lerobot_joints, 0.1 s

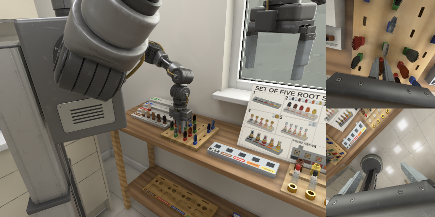R joints -30 140 50 117 -74 40 157, 431 -324 471, 0 0 -100, 0 -100 0, 110. L joints 76 26 -109 98 -67 -15 8, 467 192 40, 0 0 -100, 46 -89 0, 11. Torso joints 826. Base. Camera 54 -639 584, 33 85 -41, 92 -38 -6
{"right_j1.pos": -29.6, "right_j2.pos": 140.0, "right_j3.pos": 50.2, "right_j4.pos": 117.4, "right_j5.pos": -74.4, "right_j6.pos": 40.1, "right_j7.pos": 156.9, "right_grip.pos": 100, "left_j1.pos": 76.4, "left_j2.pos": 25.9, "left_j3.pos": -108.6, "left_j4.pos": 98.0, "left_j5.pos": -67.4, "left_j6.pos": -15.3, "left_j7.pos": 8.3, "left_grip.pos": 10, "t1.pos": 825.8, "forward.pos": 0.0, "left.pos": 0.0, "turn_left.pos": 0.0}

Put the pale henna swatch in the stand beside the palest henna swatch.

{"right_j1.pos": -29.5, "right_j2.pos": 139.9, "right_j3.pos": 50.2, "right_j4.pos": 117.4, "right_j5.pos": -74.4, "right_j6.pos": 40.1, "right_j7.pos": 156.9, "right_grip.pos": 100, "left_j1.pos": 81.1, "left_j2.pos": 27.1, "left_j3.pos": -108.3, "left_j4.pos": 103.1, "left_j5.pos": -70.0, "left_j6.pos": -12.6, "left_j7.pos": 9.3, "left_grip.pos": 0, "t1.pos": 825.8, "forward.pos": 0.0, "left.pos": 0.0, "turn_left.pos": 0.0}
